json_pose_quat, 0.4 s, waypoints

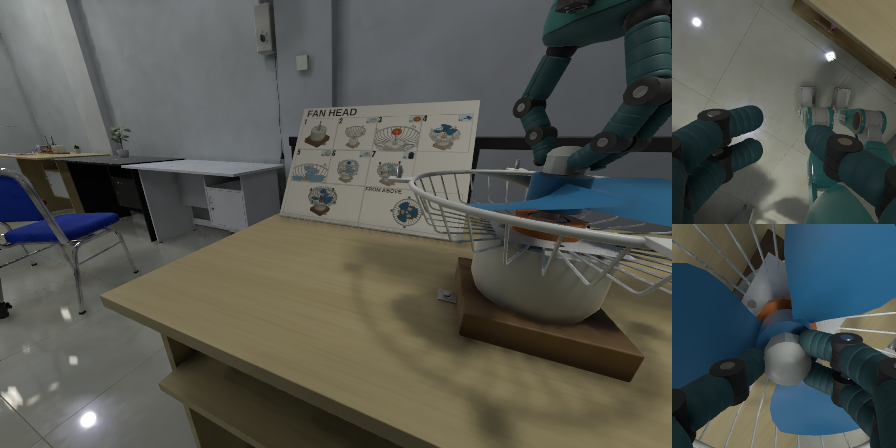R 391 -251 182, -1 -1 -100, -99 -11 1, 19, tips 0 -19 145, 12 17 146, -12 19 146. L 351 253 295, 0 0 -100, 1 -100 0, 25, tips 0 22 145, 12 -21 146, -12 -21 146. Base. Camera 188 -12 194, 93 -11 -34, -12 -99 0
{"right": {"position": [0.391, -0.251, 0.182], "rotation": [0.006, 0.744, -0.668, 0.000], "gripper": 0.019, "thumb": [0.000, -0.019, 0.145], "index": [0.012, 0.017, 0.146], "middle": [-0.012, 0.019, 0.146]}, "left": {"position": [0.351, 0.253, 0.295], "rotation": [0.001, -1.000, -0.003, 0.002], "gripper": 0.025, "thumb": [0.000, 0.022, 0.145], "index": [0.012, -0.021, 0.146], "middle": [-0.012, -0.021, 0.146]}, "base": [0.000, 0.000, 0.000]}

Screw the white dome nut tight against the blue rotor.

{"right": {"position": [0.390, -0.251, 0.183], "rotation": [0.003, 0.366, -0.931, -0.002], "gripper": 0.005, "thumb": [0.000, 0.000, 0.137], "index": [0.012, 0.000, 0.139], "middle": [-0.012, 0.001, 0.140]}, "left": {"position": [0.351, 0.254, 0.294], "gripper": 0.026, "thumb": [0.000, 0.021, 0.146]}}
